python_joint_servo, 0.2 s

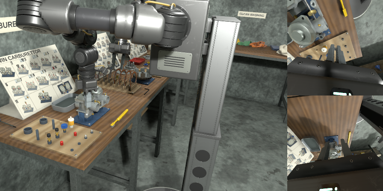R joints 97 49 -105 136 -60 -2 85, 380 -203 1049, 0 34 -94, -100 0 0, 36. L joints 95 20 -114 126 -69 -9 58, 390 149 981, 0 0 -100, -69 72 0, 8. Torso joints 850. Base. Camera -20 986 1428, 18 -90 -40, -97 -23 6
right.servo_j([1.695, 0.857, -1.836, 2.378, -1.045, -0.040, 1.483])
right.gripper.move(0.036)
left.servo_j([1.657, 0.343, -1.997, 2.198, -1.198, -0.162, 1.004])
left.gripper.move(0.008)
torso.move(0.850)
base.move(0.000, 0.000, 0.000)

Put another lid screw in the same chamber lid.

right.servo_j([1.693, 0.860, -1.837, 2.377, -1.044, -0.039, 1.480])
left.servo_j([1.691, 0.205, -1.933, 2.113, -1.222, -0.070, 1.016])
left.gripper.move(0.000)
